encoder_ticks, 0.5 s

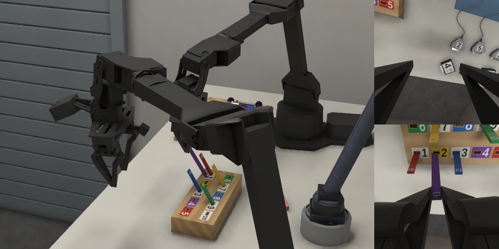R joints 60 21 80 -8 81 69, 306 -93 126, 10 -10 -99, 13 99 -9, 11. L joints 44 21 68 -1 94 44, 391 158 191, -1 5 -100, 1 100 5, 66. Camera 99 1111 744, 15 -89 -42, -99 -17 0
2734,2286,2962,1961,2969,2828,11,2548,2287,2817,2031,3115,2543,66

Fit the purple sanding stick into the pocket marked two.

2734,2286,2976,1958,2953,2831,1,2548,2287,2817,2031,3115,2543,66
